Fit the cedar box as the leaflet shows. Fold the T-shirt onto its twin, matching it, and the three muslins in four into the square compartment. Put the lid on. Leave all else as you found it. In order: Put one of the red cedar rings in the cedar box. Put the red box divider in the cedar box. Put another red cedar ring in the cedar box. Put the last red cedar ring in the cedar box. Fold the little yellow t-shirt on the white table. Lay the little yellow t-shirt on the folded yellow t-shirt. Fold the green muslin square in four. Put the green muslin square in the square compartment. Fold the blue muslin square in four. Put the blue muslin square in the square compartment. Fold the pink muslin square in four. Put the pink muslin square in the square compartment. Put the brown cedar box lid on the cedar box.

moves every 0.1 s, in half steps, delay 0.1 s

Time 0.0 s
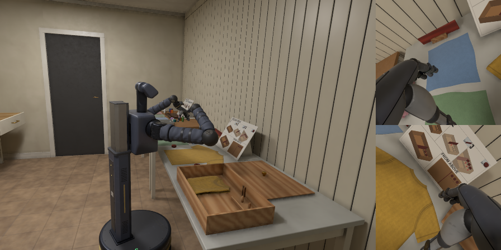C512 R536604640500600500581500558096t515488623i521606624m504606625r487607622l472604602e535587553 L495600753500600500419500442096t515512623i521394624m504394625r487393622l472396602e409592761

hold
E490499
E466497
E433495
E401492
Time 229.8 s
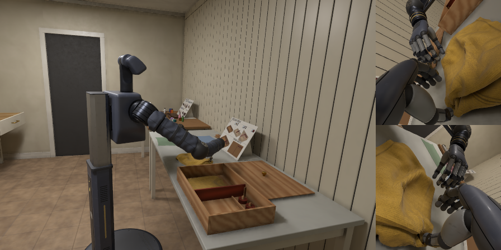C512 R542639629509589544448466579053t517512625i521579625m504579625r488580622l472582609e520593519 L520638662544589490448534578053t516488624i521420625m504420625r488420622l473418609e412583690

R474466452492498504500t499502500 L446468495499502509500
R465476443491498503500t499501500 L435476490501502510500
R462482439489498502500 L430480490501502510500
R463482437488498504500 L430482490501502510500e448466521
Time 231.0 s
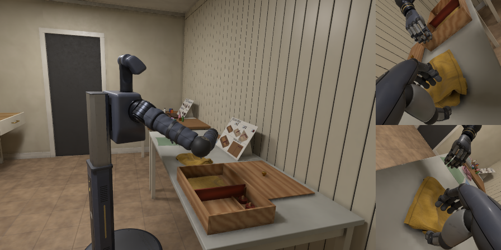C512 R521625593501597526446479581050t515514624i521579625m504579625r488580622l472582609e518578486 L479625657524597491446521581051t515486624i521420625m504420625r488420622l473418609e381566699

hold
hold
L500500500
R499506502497502501500 L502506497501498503500
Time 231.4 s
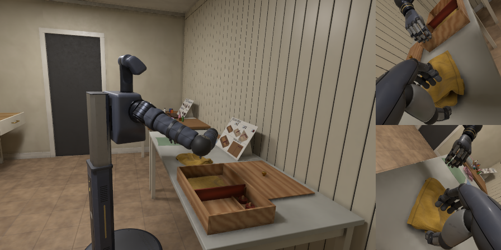C512 R521625593500597525446479581050t515514624i521579625m504579625r488580622l472582609e518578486 L478625657523597490446521581051t515486624i521420625m504420625r488420622l473418609e381566699

R496518507494506498500 L507516490502494504500
R494534516489510498500 L517532482504490508500
R492550523487516498500 L523546472507486512500e548500500
R492556523487518498500 L527552470508484513500
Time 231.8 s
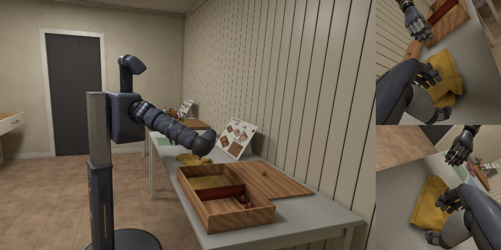C512 R521629594502598521449483584050t515514624i521579625m504579625r488580622l472582609e519579489 L480629655520598493442518579051t515486624i521420625m504420625r488420622l473418609e385567699

R492554519488514497500 L526550472508486510500
R493548514489510498500 L518548476506488509500
R494538508494506498500 L509542487504492505500
R498532503 L504536493
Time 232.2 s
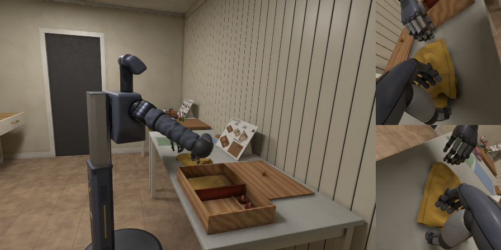C512 R519642598505599510459493591050t515514624i521579625m504579625r488580622l472582609e520584496 L485642649511599500432507573051t515486624i521420625m504420625r488420622l473418609e397569698

R499528502 L499530497
R498526499 L500528500
R498526499 L500526500
R500522500 L498524499
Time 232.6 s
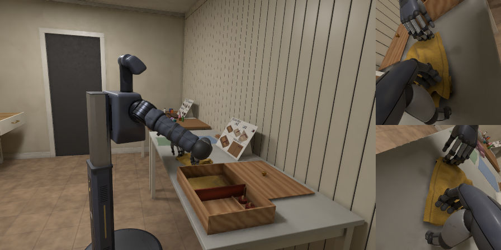C512 R519649599505599510460493591050t515514624i521579625m504579625r488580622l472582609e519587496 L486649649511599501431507572051t515486624i521420625m504420625r488420622l473418609e399572697

R500516500 L500518500
R500510500 L500510500
hold
hold
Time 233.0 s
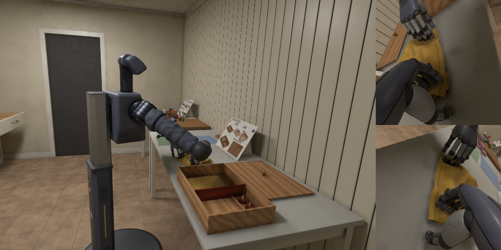C512 R519652599505599510460493591050t515514624i521579625m504579625r488580622l472582609e518588497 L486652648511599501431507572051t515486624i521420625m504420625r488420621l473418609e399574696

Lm500501501
Li500501501r499500500
Lt500499501
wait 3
Rt500500501
Lm500500499
Lt501500499r501500500
Li500500499
Rt500499500
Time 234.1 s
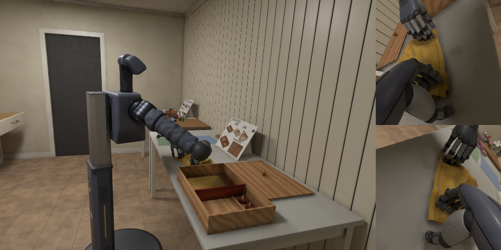C512 R519652599506599510460493591050t515515625i521579625m504579625r488580622l472582609e518588497 L485652649511599501431507572050t515486625i521421626m504421625r487420621l473418609e399574696

Rt500505499i500495500m500495500r500495500l500495500 Lt500495500i500505500m500504501r500505500l500506500
R499502502 L502502497
R499502504502500501500i500495500m500495500r500495500l500495500 L505502496i500505500m500505500r500505500l500506500
R498502506t500504500i500495500m500495500r500495500l500495500 L505502496498500499500t500496500i500506500m500506500r500505500l500506500
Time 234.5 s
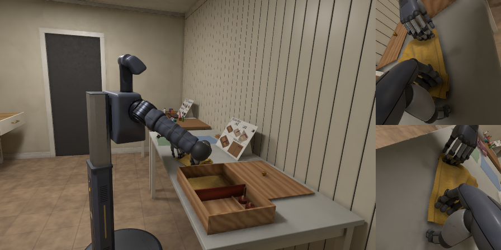C512 R519652599505599510460493591041t515518624i521575625m504575625r488575622l472577609e518588497 L486652648512599501432507573042t515482624i521425626m504425626r488424622l472424609e399574696

R497502508502500501500t500504500i500495500m500495500r500494500l500495500 L505502496t500496500i500505500m500506500r500505500l500506500
R496502507503500502500i500495500m500495500r500494500l500495500 L505502496498500499500t500496500i500505500m500505500r500505500l500505500
R497502505t500504500i501495500m500495500r500494500l500495500 L504502498498500499500t500496500i500506500m500506500r500505500l500505500
R499502504503500502500t500504500i501495500m500495500r500494500l500495500 L502502497498500499500t500496500i500505500m500506500r500505500l500505500
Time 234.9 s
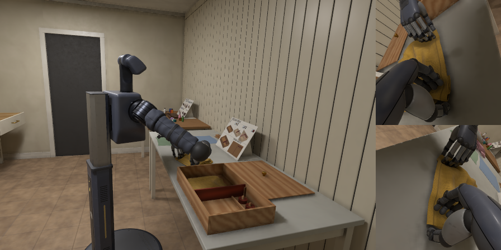C512 R518652600504599511460491591033t514521624i521569625m504568625r488568622l472570609e518589498 L487652647513599499432509572032t515478624i521431626m504431626r488430622l472431609e400574696

R498502506t501505500i500495500m500495500r500494500l500495500 L505502496497500498500t500495500i500506500m500506500r500505500l500505500
R498502506504502501500t501505500i500495500m500495500r500494500l500495500 L505502496497500498500t500495500i500506500m500506500r500505500l500505500
R498502506504502501500t500505500i500495500m500495500r500494500l500495500 L504502498497498498500t500495500i500506500m500506500r500505500l500505500
R499504504505500503500t500505500i500495500m500495500r500494500l501495500 L504504498498498496500t500495500i500506500m500506500r500505500l500505500e502498501
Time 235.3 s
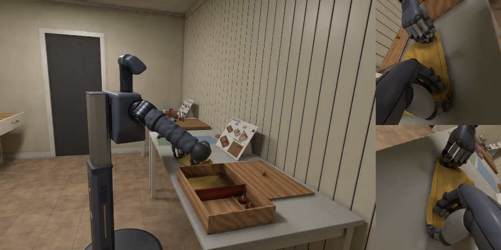C512 R517652602504599514460489591022t515525624i521562625m504562625r488561622l472564609e518589498 L488652646514599497432512572020t515473624i521438626m504439626r488437622l472437609e400575696

R498504506505500503500t500506500i500495500m500495500r500494500l501495500 L504504498496500495500t500495500i500507500m500506500r500505500l500505500
R498504506506500502500t500506500i500495500m500495500r500494499l500495500 L504504498495500497500t500494500i500507500m500506500r500505500l500505500
R498504506508500503500t501506500i500495500m500495500r500494499l500495500 L504504498493500496500t501494500i500507499m500506499r500505500l500505500
R498504503510500507500t501506500i500494500m500495500r500494500l500495500 L502504497493500493500t501494500i500508499m500506499r500505500l501505500
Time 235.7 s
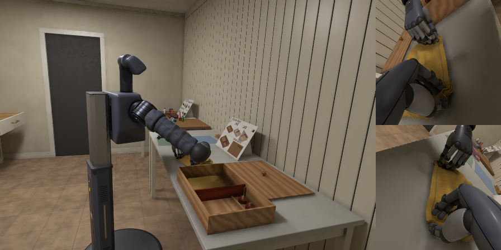C512 R517651603502598519460484590010t514531625i521556626m504556626r488553621l472558609e517590497 L489651645518598494432517571007t514468625i521446626m504446626r488443622l472444609e399576696

R498504503510500507500t501506500i500494500m500495500r500495500l500495500 L501504498491500492500t501494500i500507499m500506500r500505500l501505500
R499504502508500503500t501506500i500494500m499495500r500495500l500495500 Lt501493500i500506499m500505500r500505500l500505500
R502504501506500502500t501506500i500493499m499495500l500495500 L502506501497500498500t501492499m500505499r500505500l500504500
Rt500507499m500495499 L503506499t501494499i499502499m500502499r500506500
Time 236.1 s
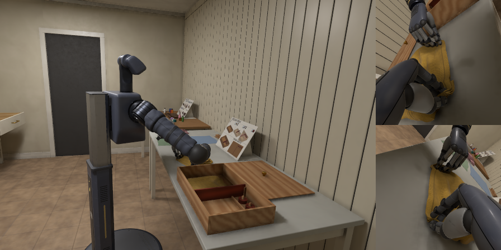C512 R516651604499597524461477589000t515535625i522551626m504550626r488547622l472551609e516592496 L489651645522597490433523571000t514466626i522450625m504451626r488449622l472450609e397578695

Rt500508499 L500506500498500499500t503479493i498510496m501506497
R502506501t501513496i499493498m501496498 Lt505466485i498517492m501510495
Rt503526489i498486494m501492496l500499500 Lt507458478i498522489m501512494
Rt506539480i497478490m501488494
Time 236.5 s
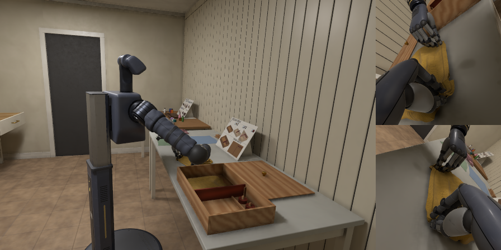C512 R517651604499597525461477589000t514537625i522550626m504550626r488547622l472550609e516592496 L489651645522597489433523570000t513464625i520450626m503453625r488453622l472451609e397579695

Rt506540479m501487493 Lt507460479m502511494
hold
R500502500i497479489m501486492 L500502500
R502494501t507539479i497478489 L502496501
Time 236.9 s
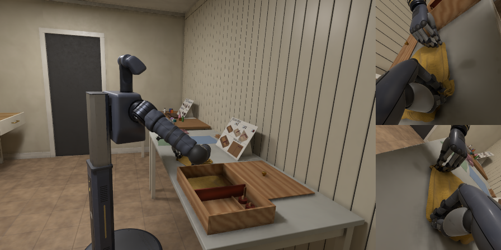C512 R517652604499597525461477589000t513539625i521549625m503550627r488547622l472549609e516592496 L489651645522597489433524570000t514463625i521450626m503453626r488453622l472451609e397579695

R503486502 L503486502
R505474503502500501500 L506474502498500499500
R505466503503500502500i497482490 L507464504498500496500
R507460504504502501500 L507460504498498496500
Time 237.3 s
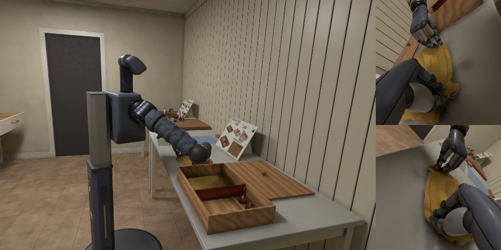C512 R517647604498597526461475589000t512541624i521545624m501550627r488547622l472549609e516590495 L490646645524596488433525570000t514463625i521450626m503453625r488453622l472451609e396577696

R508456506504504501500e509480494 L507458507497498498500
R513454506503506502500e511478495 L509454511497496498500
R516454508505506503500e508482496 L512452515495492497500
R518452509505508503500 L513452516496492495500
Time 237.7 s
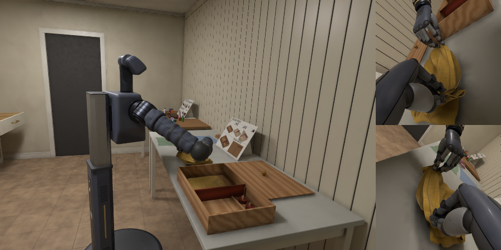C512 R520637606498596529465472589000t512541624i521546624m501550627r488547622l472549609e518586494 L492636647526596486431528567000t514463625i521450626m503453625r488453622l472451609e394573697

R516452508504508501500 L513454513498492496500
R513462506504506501500 L509464511498494499500e498478506
R509476504 L506476509498496499500
R506490502502502501500 L504488505
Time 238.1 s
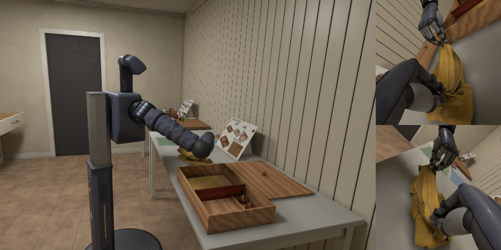C512 R523628607498595532469469590000t512541624i521546624m501550627r488547622l472549609e519584494 L495628650529595486429531563000t514463625i521450626m503453625r488453622l472451609e393569698

hold
R500500500
hold
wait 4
R503492502500502500500 L503490502498498499500
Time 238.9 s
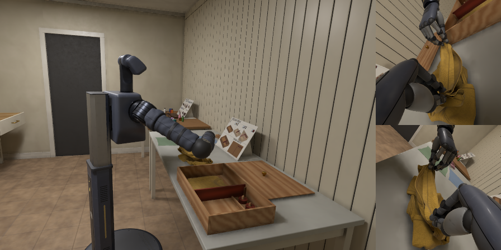C512 R523628608498595532469469590000t512541624i521546624m501550627r488547622l472549609e519584494 L495628650529595486429531563000t514463625i521450626m503453625r488453622l472451609e393569698

R508480506502506501500 L510480507498494499500
R515468510502508501500 L515470510499492497500
R520462513504510501500 L518462512498490496500
R522458514504512501500 L520458513496488495500
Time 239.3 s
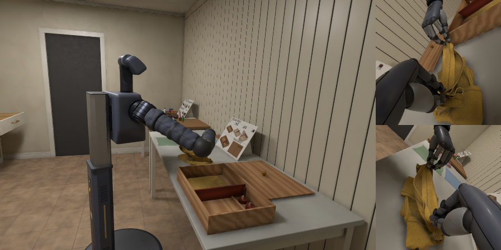C512 R526623609499594533474468591000t512541624i521546624m501550627r488547622l472549609e520582494 L497623652531594486426533559000t514463625i521450626m503453625r488453622l472451609e393568699

R521458512504512501500 L522458514498488496500
R520458513504512501500 L522458514498490496500
R522460514504512501500 L523458515498490496500e508478503
R525462517504512501500 L524462518498488496500e508476503
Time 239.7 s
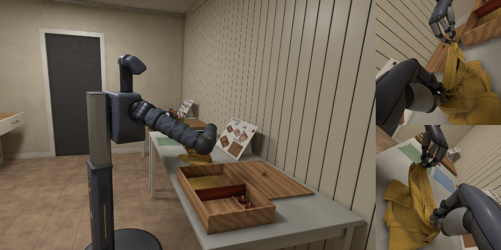C512 R531612613502593537483464592000t512541624i521546624m501550627r488547622l472549609e522579496 L503612655535593487422536551000t514463625i521450626m503453625r488453622l472451609e394563699

R528464519504512501500 L527466518498488496500
R530468520504510501500 L528470519498490496500
R532472521504510501500 L532470521498490496500
R533474522504512501500 L532472524498488496500
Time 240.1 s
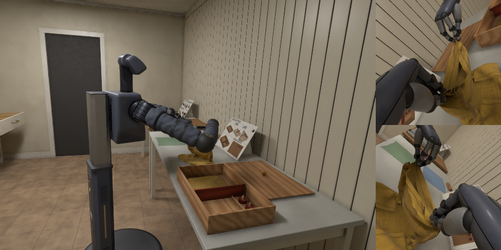C512 R538605617505592540491461592000t512542624i521546624m501550627r488547622l472549609e524578499 L510605660539591489419540544000t514463625i521450626m503453625r488453622l472451609e397560699

R533474519506510499500 L532474524498488496500
R525480517504508501500 L525480517498492496500
R517486511503506499500 L517486511499494497500
R508492506 L508492506
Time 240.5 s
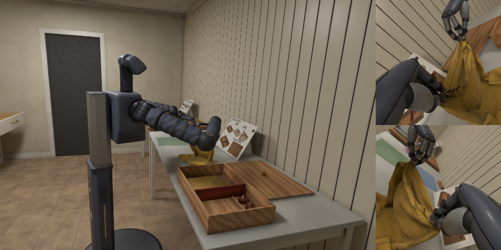C512 R544601621507591542497458591000t512542624i521546624m501550627r488547622l472549609e525578502 L515601664541590490418542538000t514462625i521450626m503453625r488453622l472451609e399559699

hold
hold
hold
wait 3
R494486494499498502500 L493488496500502500500
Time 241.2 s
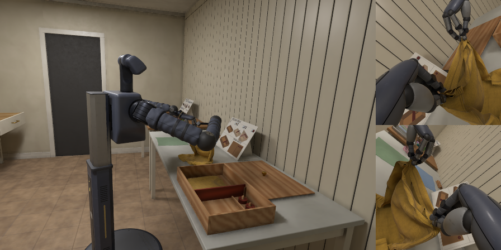C512 R544600622508590542497458591000t512542624i521546624m501550627r488547622l472549609e525577503 L516600664542590490417542537000t514462625i521450626m503453625r488453622l472451609e400559699

R488472489499496502500 L487474491500506500500
R480456487499494502500 L480456487501508503500
R473446482497490501500e507470490 L474444485499510504500e485472504
R472440481497490501500 L472440481501510503500
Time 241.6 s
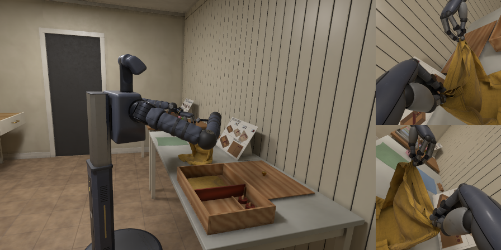C512 R541593619505591542494459591000t512542624i521546624m501550627r488547622l472549609e525575502 L513593662540591489419541541000t514463625i521450626m503453625r488453622l472451609e398557700

R473442482496490502500 L472442481501510503500
R473442482496488502500 L473442482499510504500
R473442482496488502500 L473442482499510504500
R472442481496490502500 L472442481499512504500
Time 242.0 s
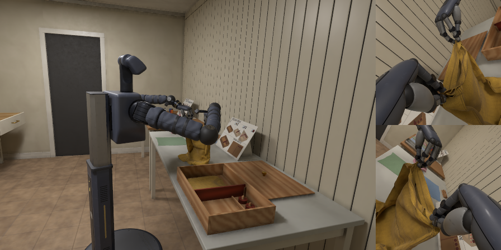C512 R534579615500592539486461591000t512542624i521546624m501551627r488547622l472549609e527568500 L506579657536592485421539548000t514463625i521450626m503453625r488453622l472451609e394550700

R470442480496490502500 L470444480499512504500
R467446478498488503500 L467446478498512503500
R463450476499488502500 L465448477498512503500
R462452475497488501500 L463450476499512504500e488476499
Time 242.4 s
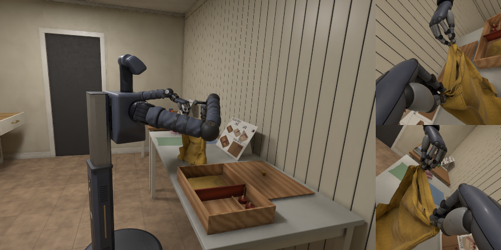C512 R527567610496593537478463590000t512542624i521546624m501551627r488547622l472549609e528563499 L498567652532593481425537555000t514463625i521450626m503453625r488453622l472451609e392547700

R462452475496486502500 L462452475501512503500
R462454475498486503500 L460454473499514502500
R460454473498488503500e501476496 L460454473498514503500
R460454473496488502500e502476494 L460454473499512504500
